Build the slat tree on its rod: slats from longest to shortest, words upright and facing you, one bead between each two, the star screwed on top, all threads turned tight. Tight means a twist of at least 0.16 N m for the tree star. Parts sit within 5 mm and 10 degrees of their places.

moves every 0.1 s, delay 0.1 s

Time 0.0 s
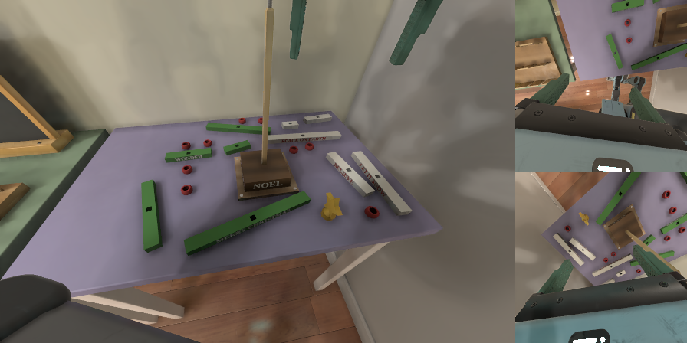C546 R524517314500600501402500522110e574494264 L424502295500600500598500479110e383475237 E513546

hold
R500498500 L500498500
R500493499e500499502 L500494499e498496501
R500488499e499496503 L500489499e496491501
R500483499e498491502 L499484499e497485500
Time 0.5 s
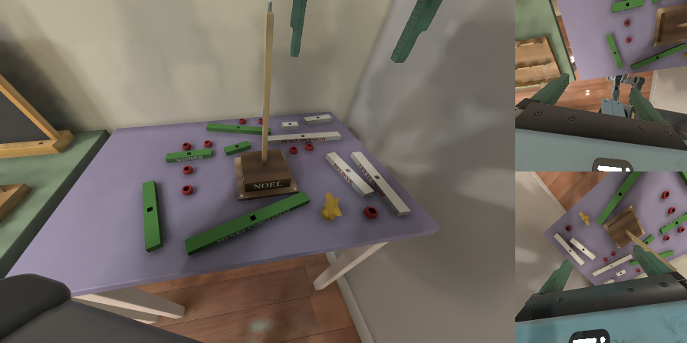C546 R524517315500600501402500522110e574495265 L424502296500600500598500479110e382477238 E513546

R500479499e496487501 L500479499e499481500
R499475500501500500500e494483499 L500475499501500500500e500479500
R500476500e494480497 L500475500e501479500
R500479500e495480496 L500478500e501480500
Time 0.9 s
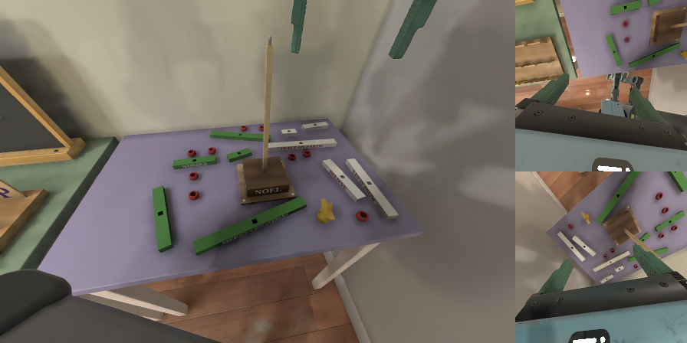C546 R525516317500600501402500522110e572499268 L424501298500600501598500479110e383478241 E513546

R500482500e496481497 L500482500e500481500
R500482500e496481497 L500482500e500481500
R500480500e496480497 L500480500e501480500
R500480500e496480497 L500481500e501480500
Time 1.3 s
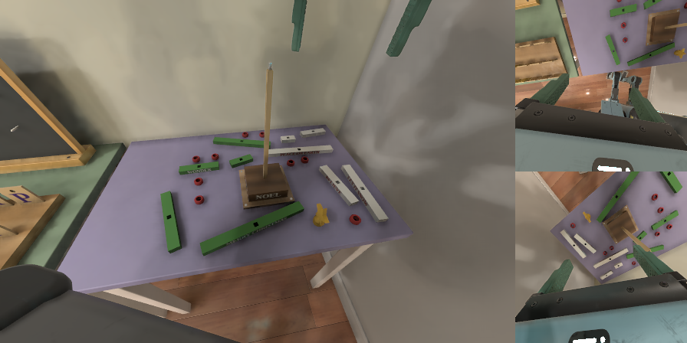C546 R526516320500600501402500522110e571499269 L425501301500600501598500479110e383478243 E513546

R500480500e496480497 L500481500e501480500
R500481501e496480497 L500481501e501481500
R500481501e496480497 L500480501e501481500
R500481500e497481497 L500481500e501481500
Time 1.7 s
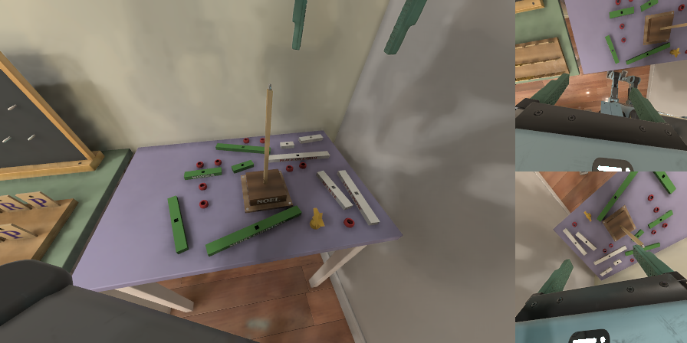C546 R526516322500600501402500522110e570499270 L425501303500600501598500479110e384479245 E513546

R500480500e496480497 L500480500e501481500
R500480500e496480497 L500480500e501481500
R500480500e496480497 L500480500e501481500
R500481500e496481497 L500481500e501481500
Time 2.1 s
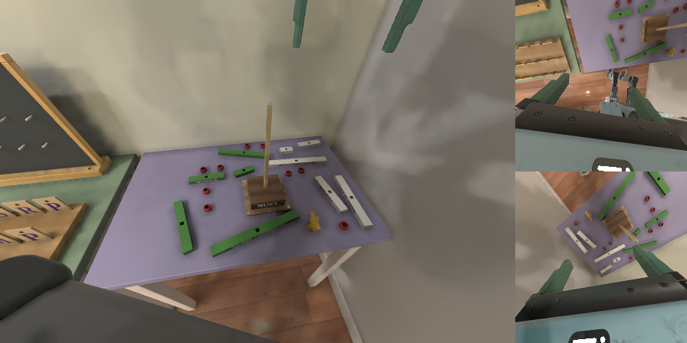C546 R527516325500600501402500522110e569499271 L426501306500600501598500479110e385479248 E513546

R500482500e497482498 L500482500e500481500
R500481500e497481498 L500481500e500480500
R500479500e495479497 L500479500e501479500
R500481501e495480497 L500480501e501480500
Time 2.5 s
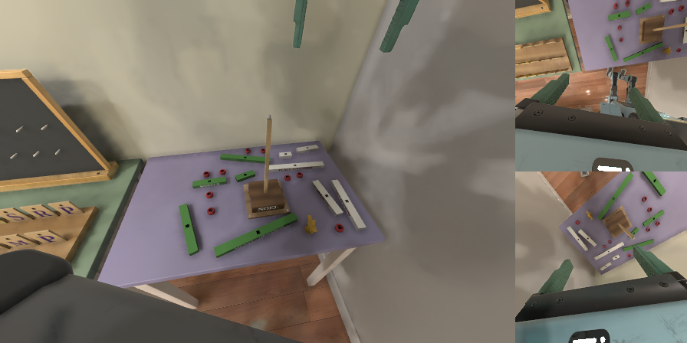C546 R527517327500600501402500522110e568500272 L426502308500600501598500479110e386480250 E513546

R500485501e497482498 L500485501e499481501
R500490501499500500500e501486499 L501490501499500500500e497484501
R500497501e501493500 L500496501
L500500502
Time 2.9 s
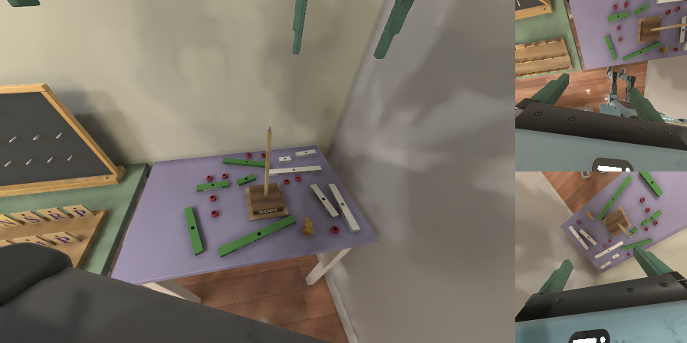C546 R528520330500600501402500522110e567501274 L427505311500600500598500479110e387480253 E513546

hold
hold
R500498499
R500499500
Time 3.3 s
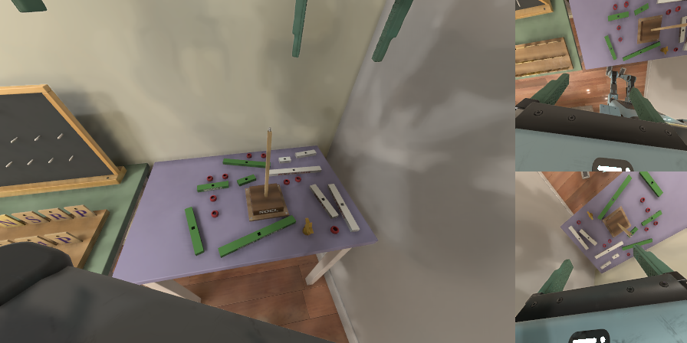C546 R528520331500600500402500522110e567500274 L427505312500600500598500479110e386480254 E513546

B501502504
B502506513
B504511526
B506517539
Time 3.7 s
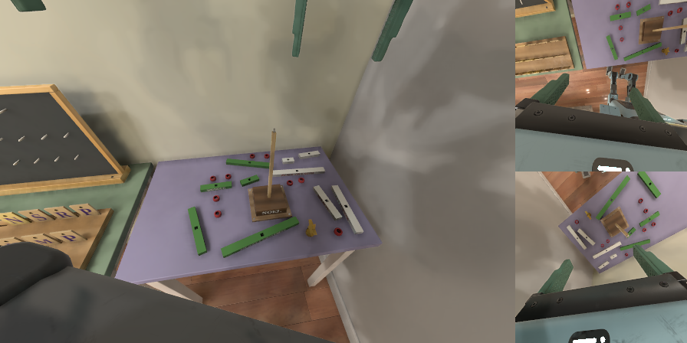C546 R528520331500600501402500522110e568500273 L427505312500600500598500479110e387480254 E513546

B508522551
B509527560
B509530567
B510532572
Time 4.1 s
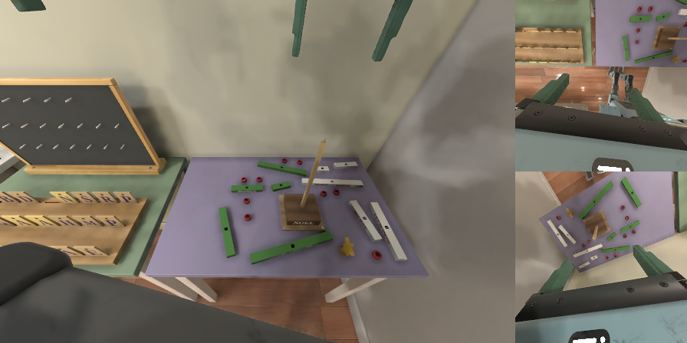C546 R528520331500600500402500522110e570500271 L427505312500600500598500479110e389480255 E513546

B510533575
B510533575
B510531572
B509529567
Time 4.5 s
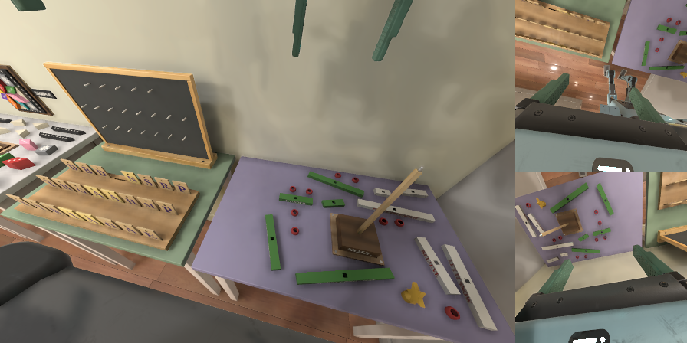C546 R528520331500600500402500522110e571500271 L427505312500600500598500479110e389480255 E513546

B508526560
B507522551
B506518540
B505512528
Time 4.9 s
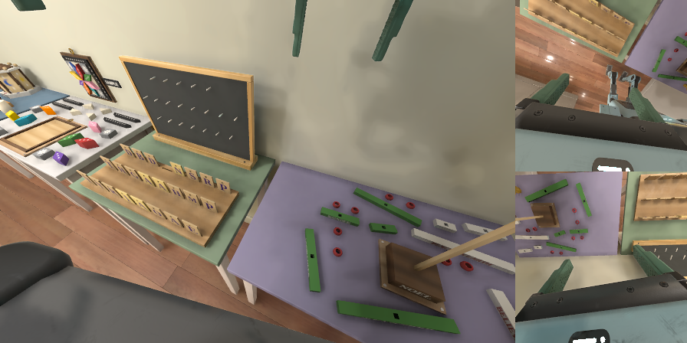C546 R528520331501600500402500522110e570500272 L427505312501600500598499479110e388480254 E513546

B503506515
hold
hold
hold
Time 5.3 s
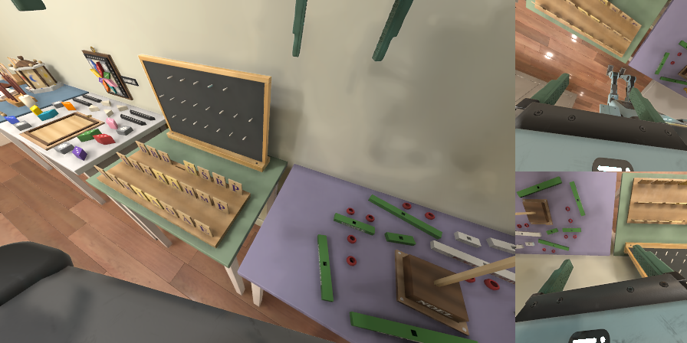C546 R528520331500600500402500522110e567500274 L427505312500600500598500479110e386480253 E513546

hold
hold
hold
hold
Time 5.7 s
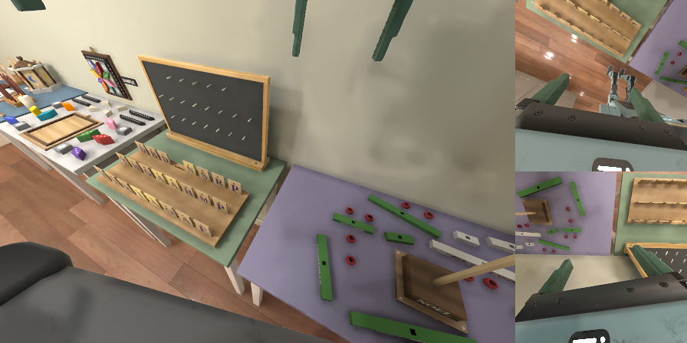C546 R528520331500600500402500522110e567500274 L427505312500600500598500479110e387480253 E513546

hold
R505507492499502500460e515499497
R511515482497504501460e533499492
R520522471496506501460
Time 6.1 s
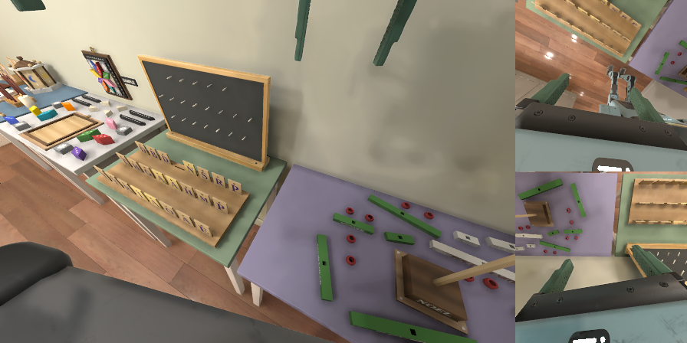C546 R529522328500600499403500524100e570500274 L427505312500600500598500479110e387480253 E513546

R524528463495508502460
R527533458493509502460
R528535455493510502474
R529537453493510503500e553520475
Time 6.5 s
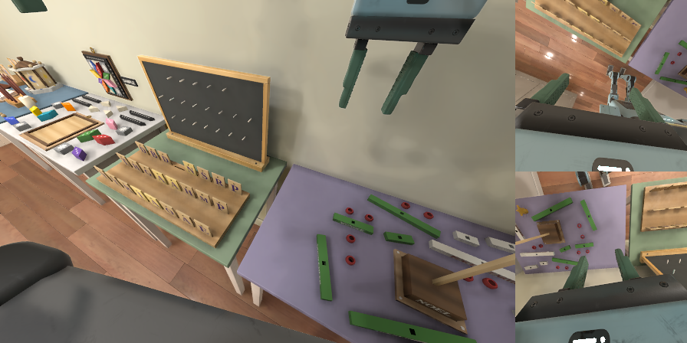C546 R540536312497600491406500535043e592505268 L427505312500600500598500479110e386480254 E513546

R529537453493510504500e550521471
R529537453493512504500e546522468
R528537454493515503500e544524464
R527539454493519504500e541526459
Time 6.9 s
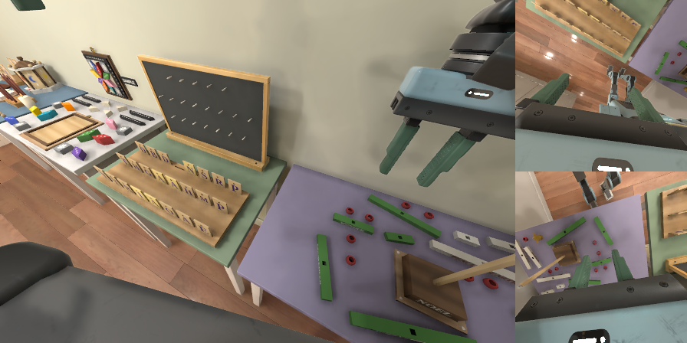C546 R552552291489598483414499551038e614514256 L427505312500600500598500479110e386480253 E513546

R526539455493523505500e540528451
R524538457494527505500e536533447
R522536460495529505500
R521537463496531505500
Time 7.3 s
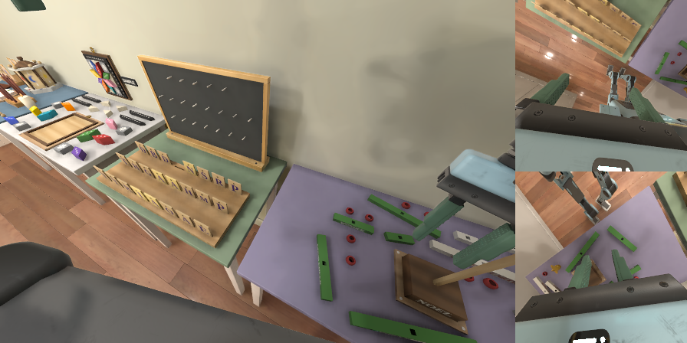C546 R563569272475595481438500579038e632526235 L427505312500600500598500479110e386480253 E513546

R521537465497531505500
R524540468498530505500
R528544470498529505500
R531547475499525505500
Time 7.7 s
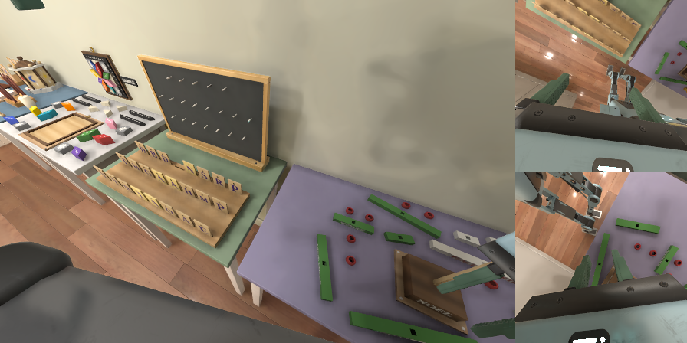C546 R573586257461592492480500598038e640541204 L427505312500600500598500479110e386480253 E513546

R533549480500521504500
R533550485500517503500e483512448 Le500500501
R531550488500513503500e485507464
R525545492501510502500e492502479
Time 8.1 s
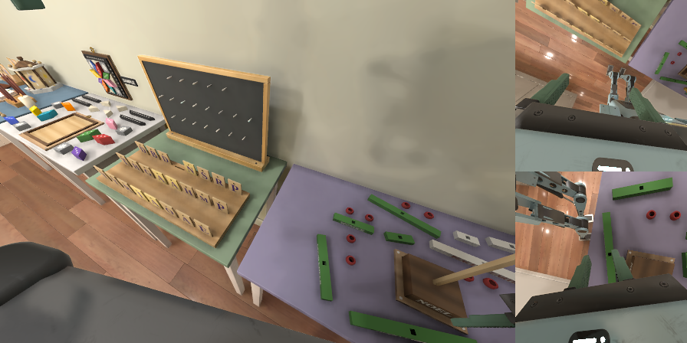C546 R587608249454589504510500599038e634549175 L427505312500600500598500479110e386480254 E513546

R518539494500507500500e496501491 Le499501500
R510530497500504500500
R504520499
R501511500
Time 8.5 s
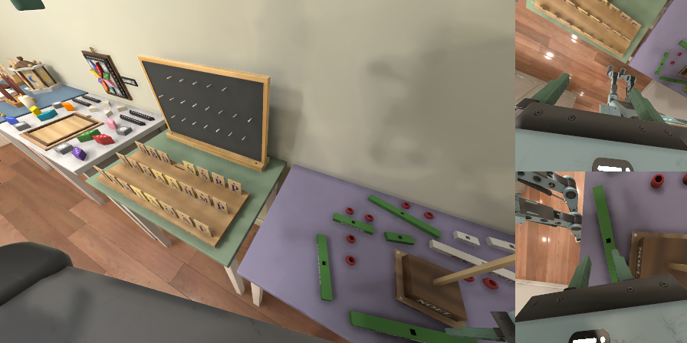C546 R594623246454588509519500598038e632550169 L427505312500600500598500479110e386480254 E513546

R501504500
hold
hold
hold
E490500
